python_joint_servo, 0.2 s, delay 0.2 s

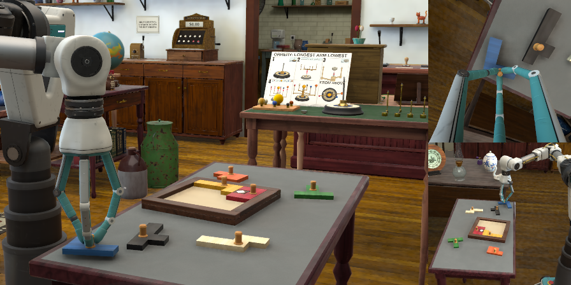R joints 78 91 -81 130 84 -84 46, 413 -442 832, 0 0 -100, 100 -10 0, 7, tips 0 -9 198, 9 6 199, -9 5 198. Torso joints 283. Base. Camera 873 -1248 1166, -29 94 -19, 96 29 0
arm.servo_j([1.365, 1.581, -1.413, 2.272, 1.474, -1.462, 0.797])
arm.gripper.move(0.007)
arm.move_thumb(0.000, -0.009, 0.198)
arm.move_index(0.009, 0.006, 0.199)
arm.move_middle(-0.009, 0.005, 0.198)
torso.move(0.283)
base.move(0.000, 0.000, 0.000)

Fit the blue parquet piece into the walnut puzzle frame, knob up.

arm.servo_j([1.411, 1.492, -1.349, 2.279, 1.531, -1.561, 0.743])
arm.gripper.move(0.000)
arm.move_thumb(0.000, 0.003, 0.194)
arm.move_index(-0.008, -0.004, 0.192)
arm.move_middle(0.007, -0.004, 0.192)
